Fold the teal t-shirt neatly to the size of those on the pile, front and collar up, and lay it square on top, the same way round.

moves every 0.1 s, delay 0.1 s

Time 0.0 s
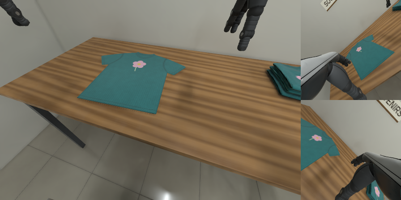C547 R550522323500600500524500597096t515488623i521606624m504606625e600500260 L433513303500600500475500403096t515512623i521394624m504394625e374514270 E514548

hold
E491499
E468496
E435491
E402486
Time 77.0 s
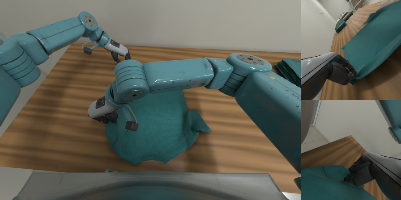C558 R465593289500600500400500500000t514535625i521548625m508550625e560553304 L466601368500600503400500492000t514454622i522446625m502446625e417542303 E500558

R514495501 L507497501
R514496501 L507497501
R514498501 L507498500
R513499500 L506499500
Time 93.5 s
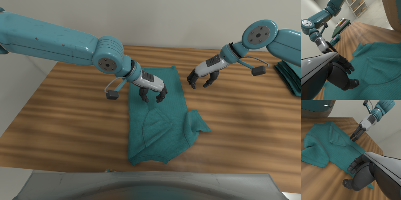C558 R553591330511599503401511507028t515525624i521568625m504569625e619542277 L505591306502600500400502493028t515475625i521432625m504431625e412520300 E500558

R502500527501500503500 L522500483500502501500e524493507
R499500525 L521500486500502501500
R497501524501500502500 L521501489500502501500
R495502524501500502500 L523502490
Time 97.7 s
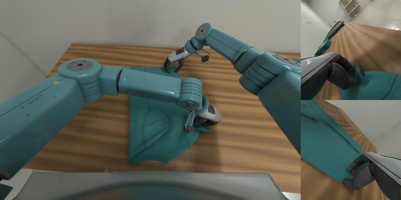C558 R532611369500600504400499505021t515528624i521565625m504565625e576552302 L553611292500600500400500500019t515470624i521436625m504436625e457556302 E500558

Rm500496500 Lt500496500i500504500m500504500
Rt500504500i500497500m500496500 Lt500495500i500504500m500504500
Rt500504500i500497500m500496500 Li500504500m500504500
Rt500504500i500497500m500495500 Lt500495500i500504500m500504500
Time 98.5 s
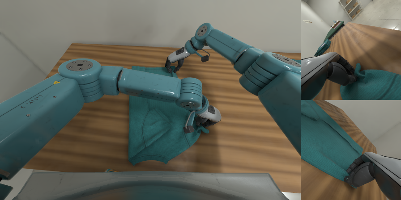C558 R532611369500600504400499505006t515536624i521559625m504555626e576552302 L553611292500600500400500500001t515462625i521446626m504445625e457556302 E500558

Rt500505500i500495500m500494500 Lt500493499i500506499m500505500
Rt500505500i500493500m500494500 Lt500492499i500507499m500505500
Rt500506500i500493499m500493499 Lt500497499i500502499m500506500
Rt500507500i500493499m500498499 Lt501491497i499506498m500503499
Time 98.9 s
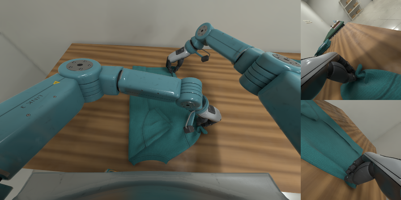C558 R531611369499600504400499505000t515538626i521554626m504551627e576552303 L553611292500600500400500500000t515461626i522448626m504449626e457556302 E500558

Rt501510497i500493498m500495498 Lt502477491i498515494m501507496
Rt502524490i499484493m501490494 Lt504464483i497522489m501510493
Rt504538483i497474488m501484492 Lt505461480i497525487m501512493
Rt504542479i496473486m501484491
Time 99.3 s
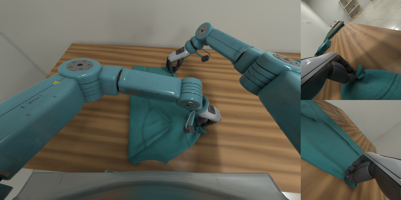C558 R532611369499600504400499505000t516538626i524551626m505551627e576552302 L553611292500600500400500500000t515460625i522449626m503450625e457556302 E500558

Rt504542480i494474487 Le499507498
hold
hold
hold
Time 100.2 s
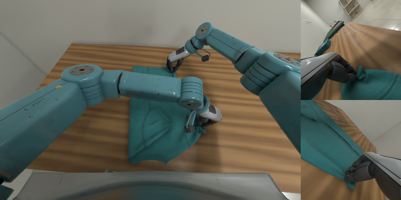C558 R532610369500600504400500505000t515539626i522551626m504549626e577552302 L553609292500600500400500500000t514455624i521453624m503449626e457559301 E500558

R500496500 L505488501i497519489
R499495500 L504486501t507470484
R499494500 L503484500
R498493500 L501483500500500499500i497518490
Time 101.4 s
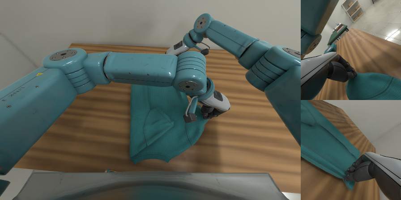C558 R528603368504600506400504505000t515539626i522551626m504549626e578548303 L548590292504600500400504500000t512452623i521454624m503448626e450549305 E500558

R493495500501500498500 L485488499500500498500
R493496500501500498500 L483489499500500498500
R493496500501500498500 L482491499500500498500
R493497500500500498500 L482493499
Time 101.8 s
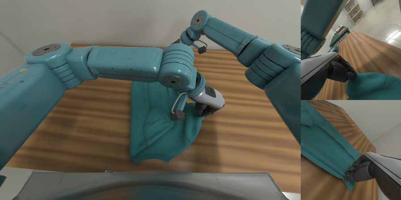C558 R526601368507600507400507505000t515539626i522551626m504549626e576546303 L541585291508600500400508500000t512452623i521454624m503448626e442547306 E500558

R493498500500500497500 L482495500499500498500
R494499500501500497500 L482497500499500498500
R494499499501500498500 L482499499500500498500
R495499499501500498500 L482499499500500498500
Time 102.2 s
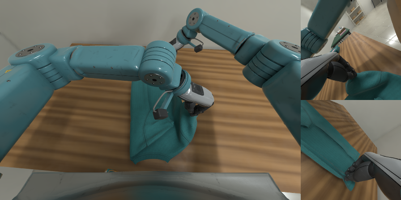C558 R523600368511599508401510505000t515539626i522551626m504549626e574545304 L533583291511599500401511500000t512451623i521454624m503448626e433548305 E500558

R495500500501500497500 L482499500500500498500
R495500500 L483499500500500498500
R496500500500500498500 L486500500500500498500
R498500499 L489500500
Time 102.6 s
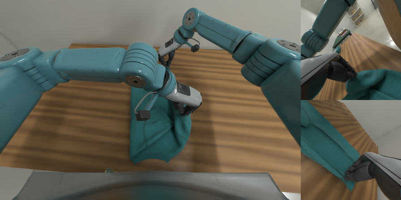C558 R521600368514599509401514506000t515539626i522551626m504549626e572545305 L526583291514599500401514500000t512451623i521454624m503448626e425550304 E500558

R498500499500500499500 L491500500499500499500
L494500500
L497500500
L499500500
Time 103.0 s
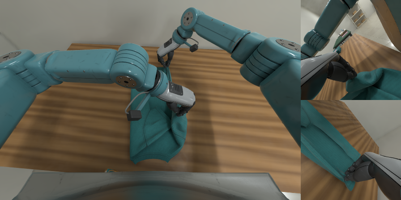C558 R521600368515598508401515506000t515540626i522551626m504549626e572544305 L523583291515599499401515500000t512451623i521454624m503449626e421550303 E500558

hold
hold
R499500500
hold
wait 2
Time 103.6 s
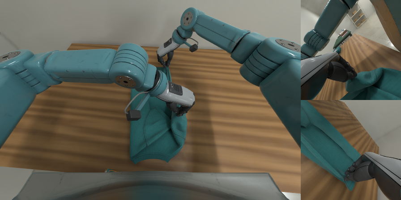C558 R520600368515598509401515505000t515539626i522551626m504549626e572544305 L523583291515599499401515500000t512451623i521454624m503449626e421550303 E500558

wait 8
R500500500500500499500 L498501500501500499500
R499500500 L495503499
R497501500501500499500 L491505499500500498500
R496502500501500498500 L488506499
R495503500501500497500 L486507500500500498500
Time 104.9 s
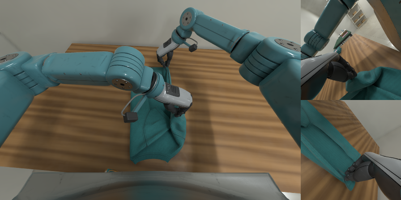C558 R520600368517598509401516506000t515540626i522551626m504549626e571544305 L520584291517598500402517500000t512451623i521454624m503449626e417552301 E500558

R495502500 L486508500500500498500
R496503500500500498500 L486510499500500498500
R496504500500500497500 L487510499499500498500e482504491
R496504500501499497500 L487510500500500497500e483504491
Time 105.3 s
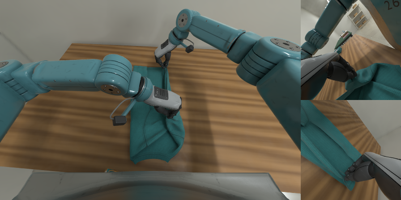C558 R518601368520597510402520506000t515540626i522551626m504549626e568544305 L515588291520598500402520500000t512451623i521454624m503449626e409555297 E500558

R497503500501499497500e496497501 L488511500500500497500
R497504500501500498500e495497502 L489512499
R496503500501500498500 L489511499500500498500
R497505500501500498500 L489512499500500497500
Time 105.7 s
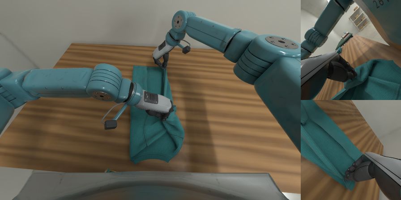C558 R517603368524596511403523505000t515540626i522551626m504549626e566543305 L510592291524597500403524500000t512451623i521454624m503449626e402557293 E500558

R497505500500500497500 L490513499500500497500
R497505500500500497500 L491513499500500498500
R498504500501500498500 L492512499500500498500
R499504500 L494509500
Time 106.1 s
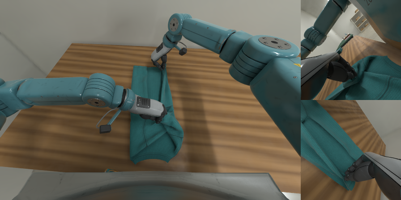C558 R515605368528595512404527505000t515540626i522551626m504549626e564544306 L506598290528596500404528500000t512451623i521454624m503449626e397560288 E500558

R499503500500500499500 L497507500500500499500
L498504500
R500500500
hold
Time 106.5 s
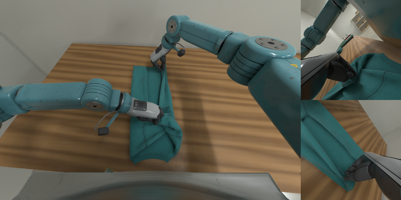C558 R515606368529595512404528505000t515540626i522551626m504549626e563544306 L504600290529596500404529500000t512451623i521454624m503449626e395561286 E500558

hold
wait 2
L499501500
R500501500 L497502501
L495503502
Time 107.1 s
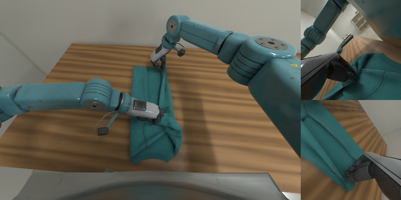C558 R515606368529595512404528505000t515540626i522551626m504549626e563544306 L504601290529596500404529500000t512451623i521454624m503449626e395561286 E500558

R499502500 L493503503
L492504503
R499501500 L492504503
R500501500 L492504502
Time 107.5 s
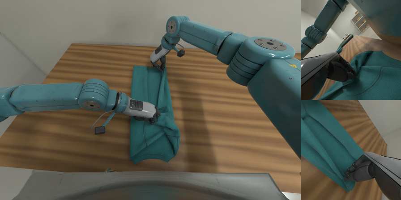C558 R515606368529595512404528505000t515540626i522551626m504549626e563544306 L501602291529596500404529500000t512451623i521454624m503449626e392560284 E500558

R500502500 L492504502
R499502500 L493504502
R499502500 L493504503
L494503502
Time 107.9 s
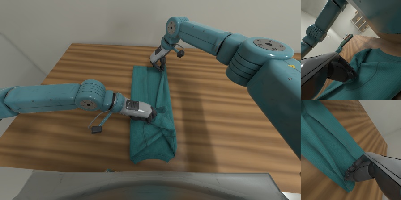C558 R515607368529595512404528505000t515540626i522551626m504549626e562545305 L497604293529596500404529500000t512451623i521454624m503449626e390560282 E500558

L496502501
L498501501
hold
hold
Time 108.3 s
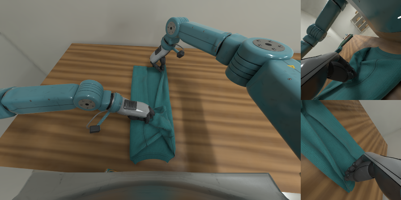C558 R515607368529595512404528505000t515540626i522551626m504549626e562545305 L496604293529596500404529500000t512451623i521454624m503449626e389559282 E500558

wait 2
R500500500500500501500t504536483i497478489m501490493 L500500500500500501500t506477487i498514492m502509494
R500499500500500502500t502513494i499498498m500506498 L500499500500500502500t504499498i500496500m501494499
R500499500500500503500t500486499i499518500m498525502 L500498500500500503500t503525502i501474503m501482500
R500498500499501504500t500476499i499523500m497525500 L500497500500500504500t503534503i502468502m500476501
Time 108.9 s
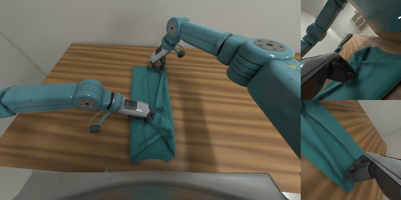C558 R515607368526596512404526505000t515541625i522555626m506557626e564545305 L496604293527596500404527500000t512454622i522448625m503443625e390559282 E500558

R500498500499501505500t500471499i499522499m498517499 L501497500500500505500i500472501m500481500
R501498500499500505500t500483499i500514499m500510498 L501497500500500506500t501518500i499486499m501486500
R500498500500500505500t500494499i500505499m500505499 L500497500500500506500m501493499
R500498500500501505500m500503500 L500497500500500505500t500503499
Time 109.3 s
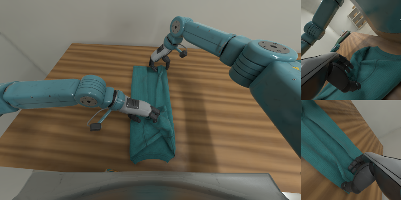C558 R514606368519598511402519506047t515515624i521578625m504577625e566546305 L496603293519598500402519500050t515485625i521420626m504421626e392557285 E500558

R501498500499501505500 L501497500500500505500
R500497500499500505500 L501497500500500505500
R500497500499500504500 L501497500500500505500
R500498500499501504500 L500497500500500505500
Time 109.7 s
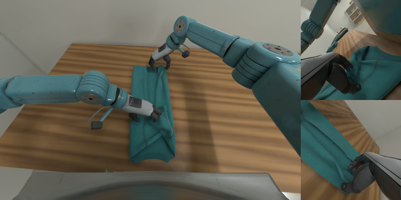C558 R514605368512599510401512506047t515515624i521578625m504578625e568547305 L496602293511599500401511500052t515486624i521420626m504420625e395555288 E500558

R501499500499501504500 L500498500500500504500
R500499500 L501499500499500503500
R500499500500500501500 L500499500
hold
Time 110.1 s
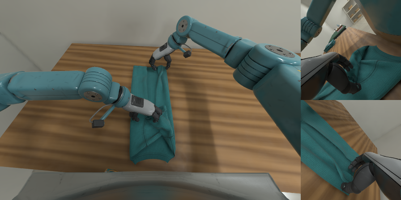C558 R514604368509599509401508507047t515515624i521578625m504578625e569548304 L496601293507600499400507500052t515486624i521420626m504420625e397554290 E500558

hold
hold
R500500500499500502500 L509498505500500502500
R501500500499500505500 L517496509500500505500
R502500500498501506500 L520496511500500506500
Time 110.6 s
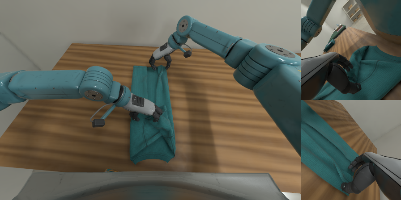C558 R514604368507599508400506507047t515515624i521578625m504578625e570549304 L498600294505600499400505500052t515486624i521420626m504420625e402553294 E500558

R503500500498501505500 L518497511501500506500
R502499500499501505500 L517497510501500506500
R502500500498500505500 L516498510500500505500
R502500501498500505500 L515499509500500505500e523491511
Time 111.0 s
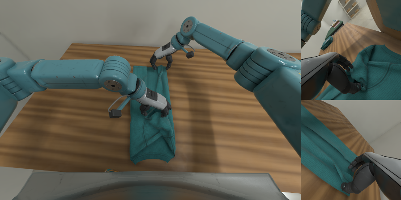C558 R515604368499600506400498508047t515515624i521578625m504578625e572550304 L506599299496600500400496500052t515486624i521420626m504420625e413551300 E500558

R501500501498501505500 L513500509500500506500
R502500500498501506500 L513501509500500505500
R502501500499501506500 L513503510500500505500
R502502501499501506500 L512505509500500504500
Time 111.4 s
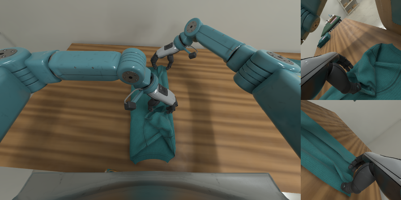C558 R515604368490599503401490509047t515515624i521578625m504578625e572552303 L511599303488599500401488500052t515486624i521420626m504420625e422548304 E500558

R502502501498500506500 L511506509500500504500
R501502501498500506500 L508506507501500505500
R500502500499500506500 L506506505501500504500
R500503500499500504500 L503506503500500502500
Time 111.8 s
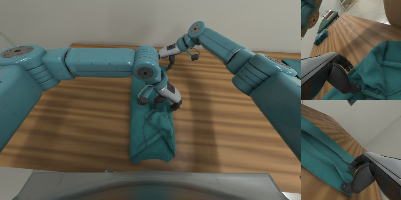C558 R515605368481598501402481510047t515515624i521578625m504578625e572555303 L515602306481598500402481500052t515486624i521420626m504420625e430548305 E500558

R499502501 L500507502500500501500
R495502500 L497506501
R495502500 L496504500
R494502500 L495503500
